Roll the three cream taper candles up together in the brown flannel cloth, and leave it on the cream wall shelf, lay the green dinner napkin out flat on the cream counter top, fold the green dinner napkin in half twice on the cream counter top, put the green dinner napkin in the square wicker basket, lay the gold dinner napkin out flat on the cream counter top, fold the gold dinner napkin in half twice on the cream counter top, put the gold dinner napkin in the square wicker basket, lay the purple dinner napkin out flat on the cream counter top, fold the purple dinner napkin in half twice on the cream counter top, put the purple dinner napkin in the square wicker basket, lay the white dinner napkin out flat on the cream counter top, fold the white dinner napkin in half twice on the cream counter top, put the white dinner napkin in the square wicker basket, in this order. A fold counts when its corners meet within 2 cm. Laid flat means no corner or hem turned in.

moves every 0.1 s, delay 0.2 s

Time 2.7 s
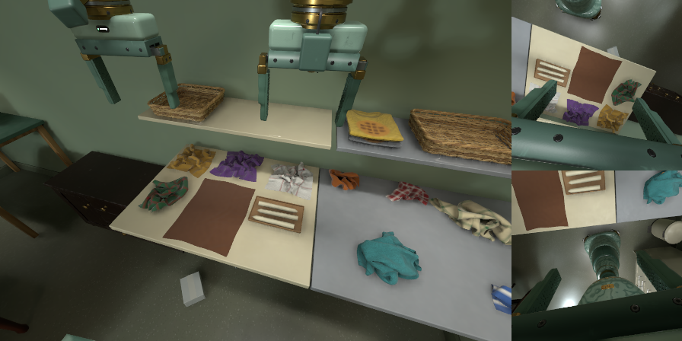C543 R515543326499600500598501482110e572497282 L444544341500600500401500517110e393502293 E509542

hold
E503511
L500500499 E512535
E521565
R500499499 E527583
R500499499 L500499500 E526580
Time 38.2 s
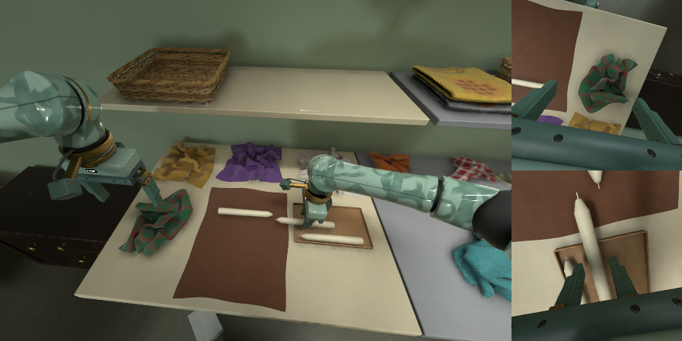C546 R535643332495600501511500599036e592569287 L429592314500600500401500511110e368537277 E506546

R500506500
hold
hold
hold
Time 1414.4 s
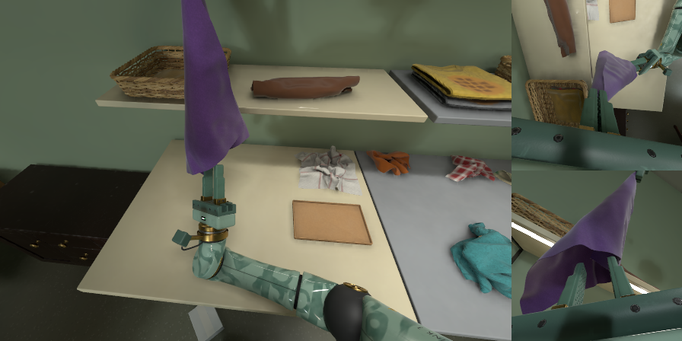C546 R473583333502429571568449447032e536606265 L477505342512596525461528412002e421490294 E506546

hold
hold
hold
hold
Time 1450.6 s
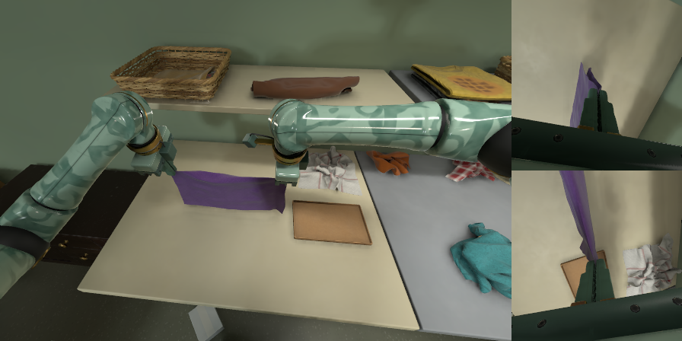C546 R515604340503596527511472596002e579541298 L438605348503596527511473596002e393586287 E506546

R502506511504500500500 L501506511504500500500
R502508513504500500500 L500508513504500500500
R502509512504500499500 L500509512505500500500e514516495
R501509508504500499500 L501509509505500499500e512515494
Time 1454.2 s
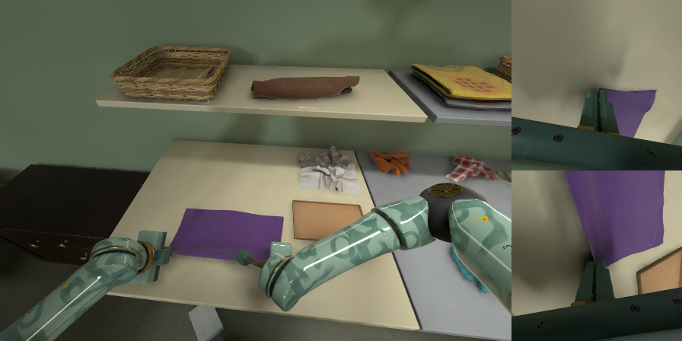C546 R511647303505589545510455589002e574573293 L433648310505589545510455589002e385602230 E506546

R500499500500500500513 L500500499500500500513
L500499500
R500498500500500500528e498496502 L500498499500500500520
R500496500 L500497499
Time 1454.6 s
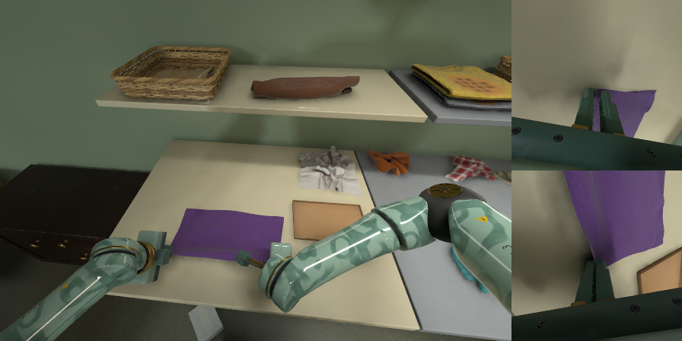C546 R511647303505589545510455589002e574573293 L433648310505589545510455589015e385602230 E506546

R500495499500500500530 L500499497499500500503
R500496500499500500500 L500498498499500500500
R500496500498500500510 L501496499498500500500
R500491500495500500500 L500491500495500500500
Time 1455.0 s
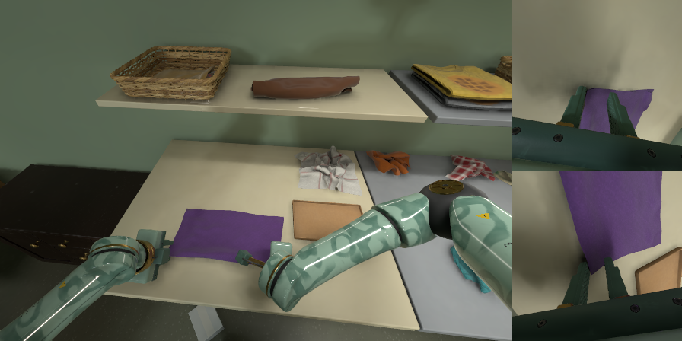C546 R511646303505589545510455589032e574571294 L433646310505589545510455589032e385602230 E506546

R500484500493500501500 L500485499492500501503
R501479501490500501500 L500479499490500501500
R501476501489500501503 L501476500489500501500e502502529
R500478500488500501500 L501478501488500501500e501499533
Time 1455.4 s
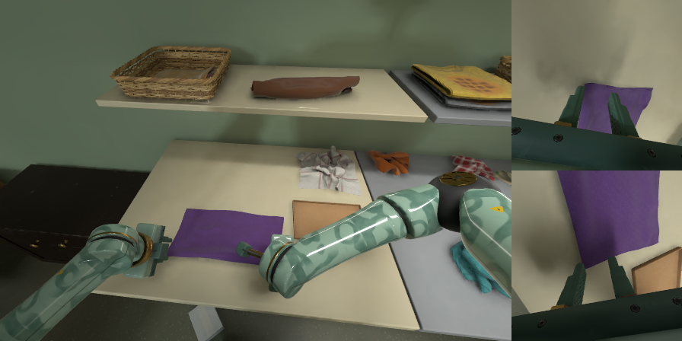C546 R511641303504593537511463592033e575568295 L433642310504593537510463592035e385603234 E506546

R500484499489501501503 L500483501488501501504e499495534
R499492499493507502500 L501489504491507502500e498495527
R497497499497513502503 L503494507495513503503
R494499499499515503500 L506497511497516503500
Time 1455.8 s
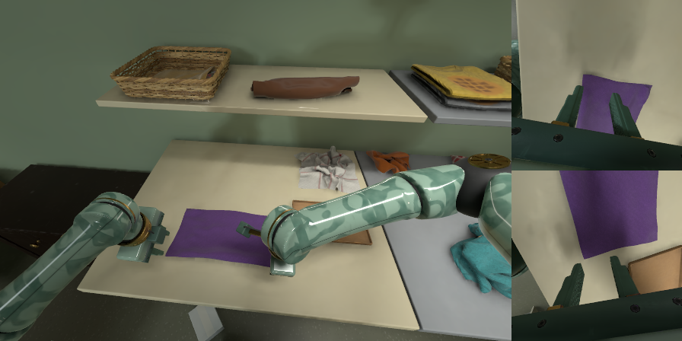C546 R511633303502598522513478597039e579560296 L433633310502598522513478597039e385602247 E506546

R491500499500516503503 L508498513498517502504
R489501499500517504500 L511498516498517502500
R487500499499518504503 L512498518497518503503
R486500499499518503500 L513498519497518503500e516502526
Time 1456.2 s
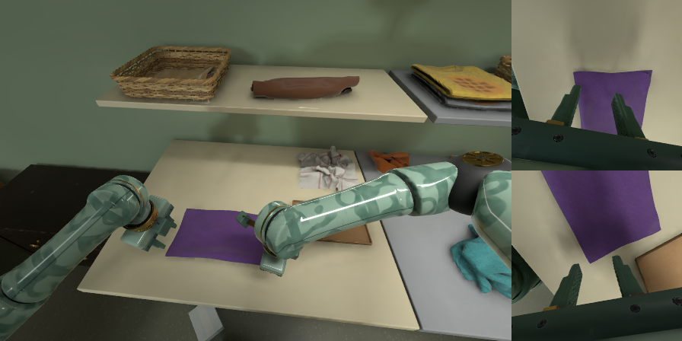C546 R508633303503598520536481591045e576559297 L436633315503599516536484592046e386601256 E506546

R485500499500517503504 L514498519498518502503
R484500499500517504500 L515499518498518502500
R484500499500517504503 L515499517498518503503
R485500500500517503500 L514499515498517503500
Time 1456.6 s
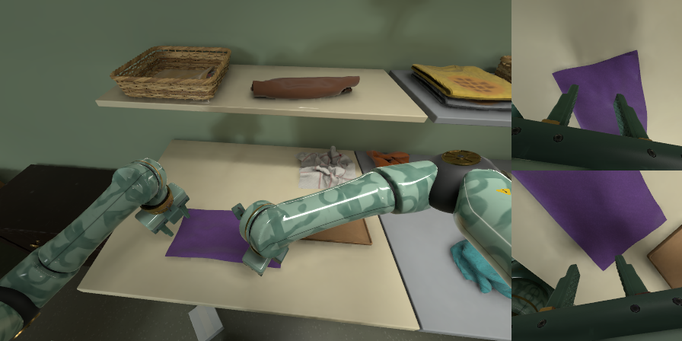C546 R502633302503598518560484579052e570560298 L442632323503599511560490579052e393601267 E506546

R486500500500517503500 L514499513498517502503
R485500501500516504500 L515499511499516502500
R484501501500516504505 L517500509499516501500
R484502502500516503500 L519502508499516500500e513498513
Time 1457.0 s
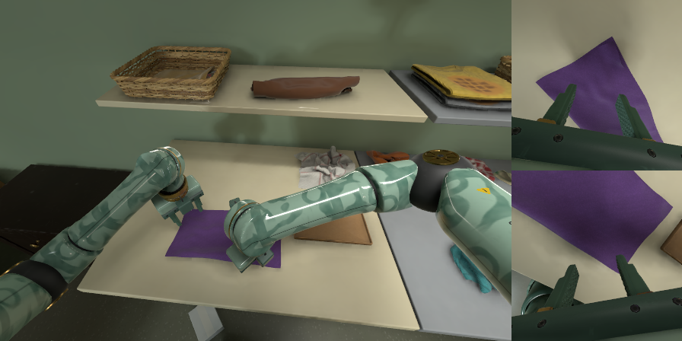C546 R495633302503598517579487561055e564560299 L448632330501600507579495561058e399600277 E506546

R482502502500516503503 L520503508499517500505e512495515
R481502503501517503500 L522504508499517501500
R481503503501517503503 L523504508499517501503
R482504503500516503500 L524505507499517500500
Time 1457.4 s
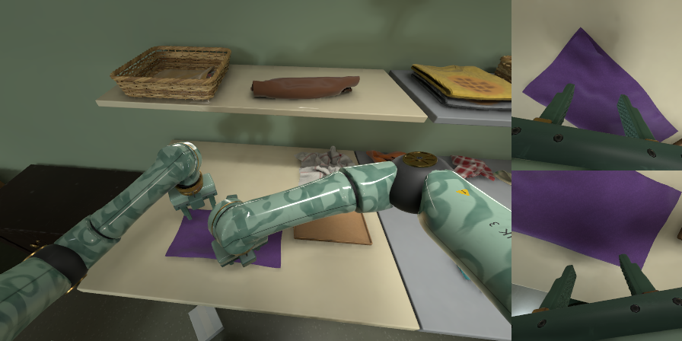C546 R488634304502599517592491539063e557561300 L457633334501600504592498540063e406599283 E506546

R482503503500516503500 L523505506500516500500
R482503504501516503500 L522505505500516500500
R484503503501515503505 L520505504499515501505
R487502503501513503500 L517504504499513501500
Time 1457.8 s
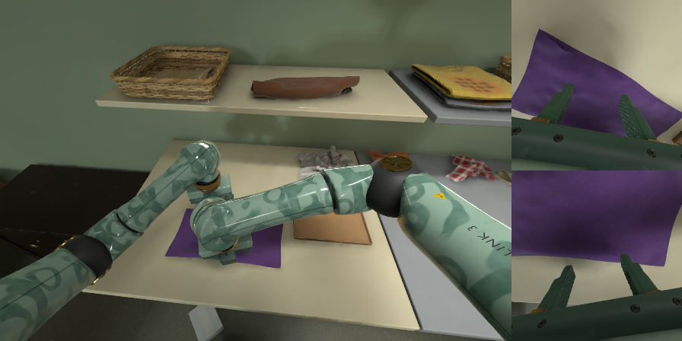C546 R480636306503599517599495515066e549563299 L467636337501600502599499515066e415600287 E506546

R489502502501512503503 L514503503500512500503
R491501501500511502500 L510502502500511500500
R495501500500509502500 L506501501500509500500
R498500500 L503500500500506500500
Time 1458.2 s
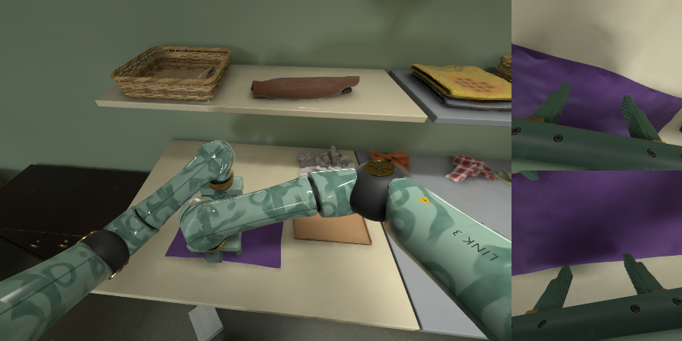C546 R474637307502598517600499495074e543564298 L474638338500600501600500495074e422600289 E506546

hold
R500499500500500500500
hold
hold
L497498500e500502498
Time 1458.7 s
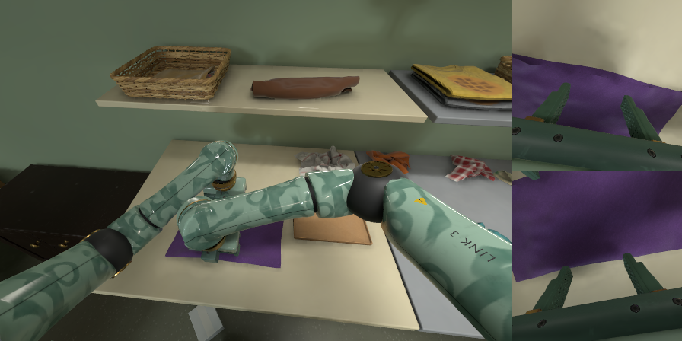C546 R474637307502599517599500489074e542564298 L475638338500600500599500488074e424600290 E506546

L494496500
L491494500
L488492501
L489492501
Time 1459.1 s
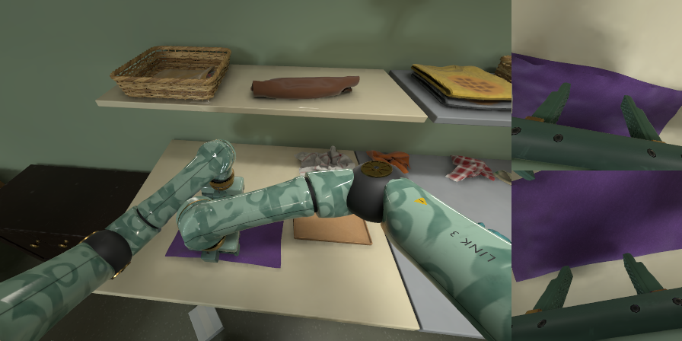C546 R473637307502599517599500489074e542564298 L473637338500600500599500488074e424600290 E506546

L491495501
L495497500
hold
hold
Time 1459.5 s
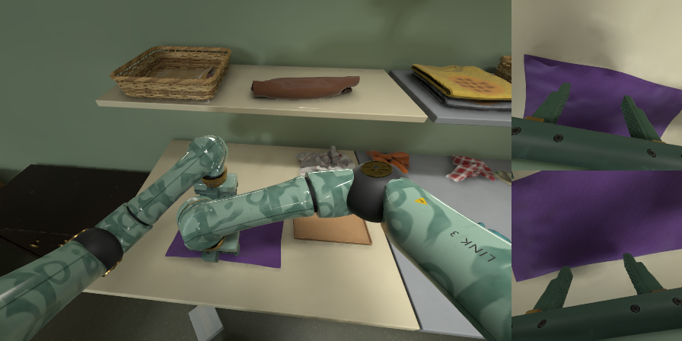C546 R474637307502599517599500489074e542564298 L469635339500600500599500488074e420599290 E506546

hold
R500502500 L503503499
R501505500 L506507499
R502508500 L509512499
R503510501 L511515498
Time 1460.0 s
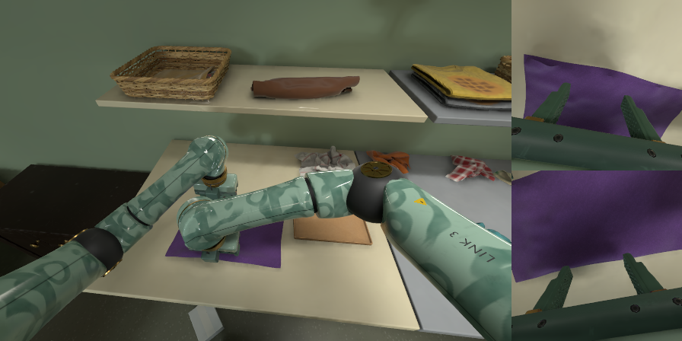C546 R474638307502599517599500489074e542564298 L469635339500600500599500488074e420599290 E506546

R503513502 L513518498
R503514501 L512519498
R502512501 L510517498
R502511501 L507514498
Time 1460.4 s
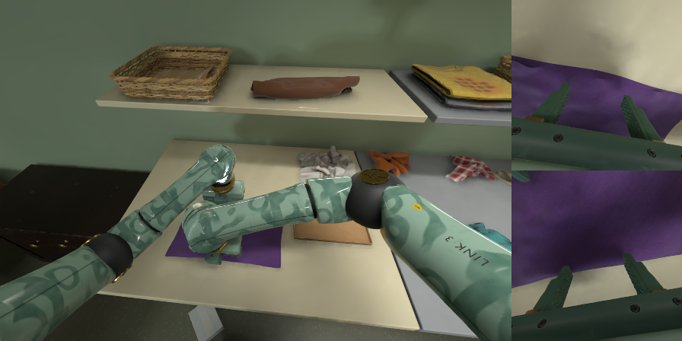C546 R475643308502599517599500489074e542567297 L474642338500600500599500488074e424601288 E506546

R501510500 L504511499
R500508499 L501509500
R500506499 L500507500
R500505500 L500504499
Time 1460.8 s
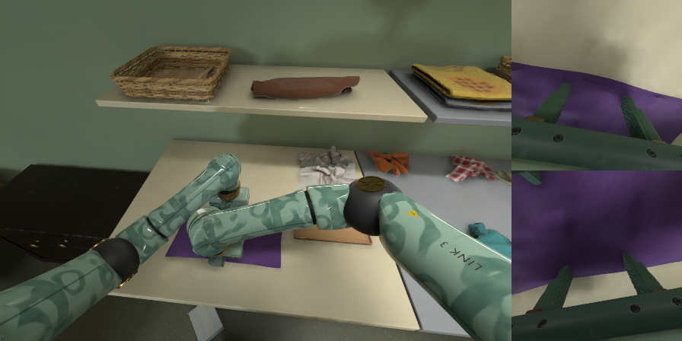C546 R475648308502599517599500489074e542570296 L477648338500600500599500488074e427603287 E506546

L500503499
hold
hold
R500504500500500500490 L500503499499500499490
R500504500500500500490 L500503499499500499490
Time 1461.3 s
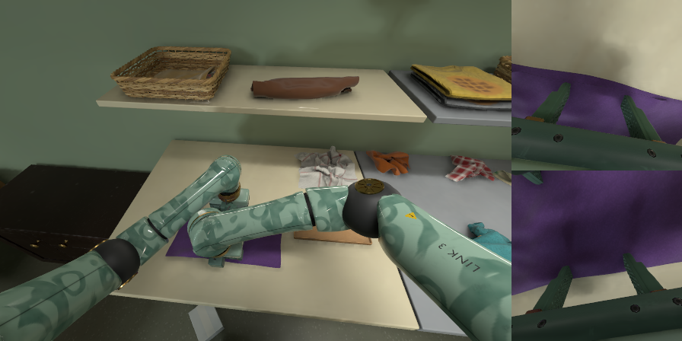C546 R475649309502598517599500489074e542571296 L477650338500600501599501488074e427603287 E506546

L500503500500500500490
Le502503497
R500504500500500500492 L500503499499500499493
hold
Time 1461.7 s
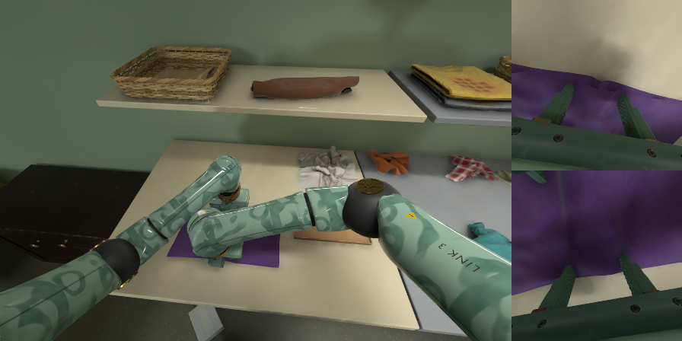C546 R475649309502598517599500489064e542571296 L477650338499600501599501488064e427603287 E506546

R501504500500500500503
hold
R501504500500500500493 L500503500500500500492
R501504500500500500490
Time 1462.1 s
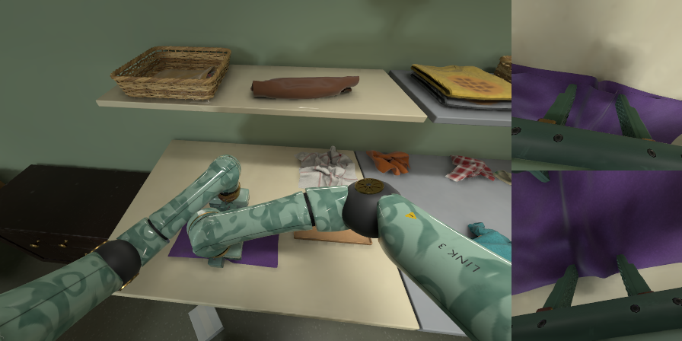C546 R475648308502598517599500489057e542571296 L477649338500600500599500488057e428604286 E506546

L500503499500499499503
hold
R500504500500500500493 L500503500499500500490
L500503499499500500490
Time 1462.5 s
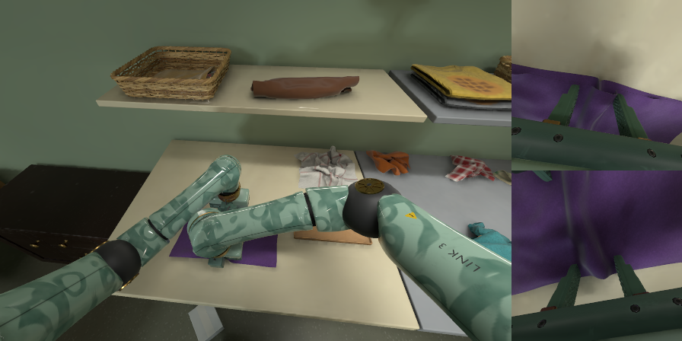C546 R475648308502598517599500489050e542571296 L477649338500600501599500489053e428604286 E506546

L500503499
hold
R500504500500500500492 L500503499500500500493
hold
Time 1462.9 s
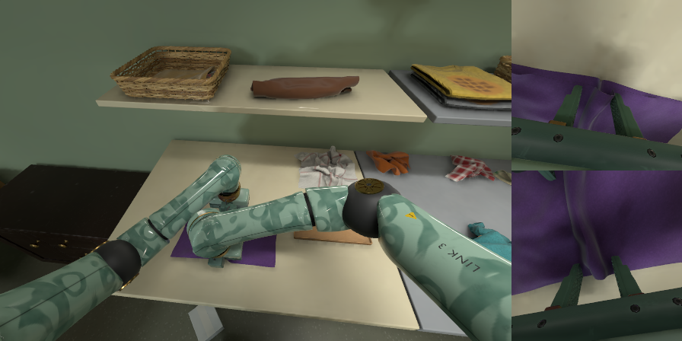C546 R475648308502598517599500489043e542571296 L477649338500600501599500489043e428604286 E506546

hold
L499503500499500499500
R501504500500500500493 L499503500499500499492
hold
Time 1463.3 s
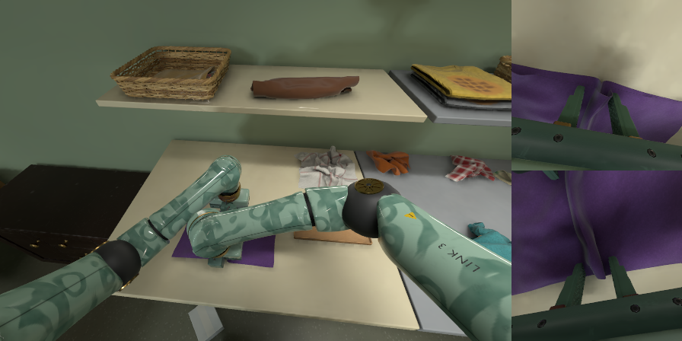C546 R475648308502598517599500489035e542571296 L477649338500600501599501489036e428604286 E506546

L500503499500500500503
hold
R500504500500500500492 L500503499499500500490
L500503499499500500490
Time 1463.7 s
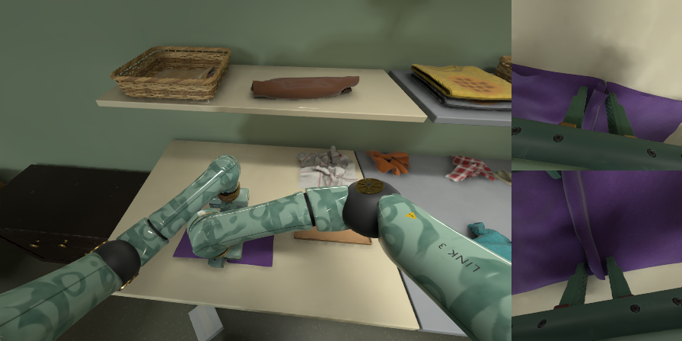C546 R475648308502598517599500489028e542571296 L477649338500600501599500489030e428604286 E506546

R500504500500501500503
hold
R501504500500500500490 L500503500500500500492
R501504500500500500490
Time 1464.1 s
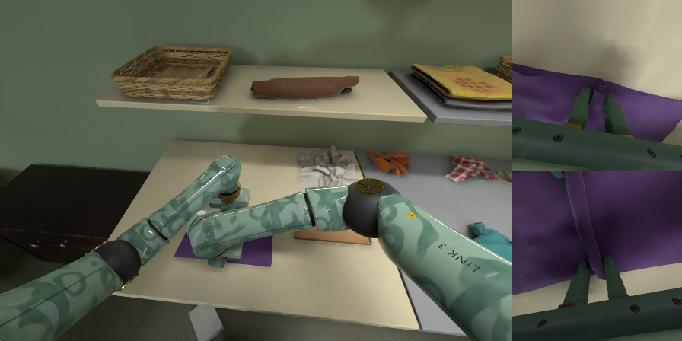C546 R475648308502598518599500489023e542571296 L477649338500600500599500489021e428604286 E506546

hold
hold
hold
hold
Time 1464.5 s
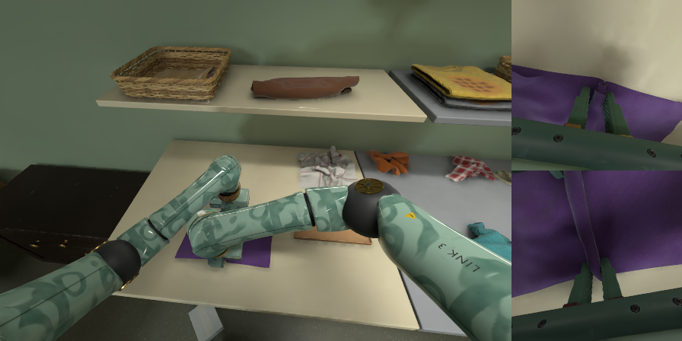C546 R475648308502598518599500488014e542571296 L477649338500600501599501489021e428604286 E506546

R500504500500500500494 L500503499500500500494
hold
L499503500
hold
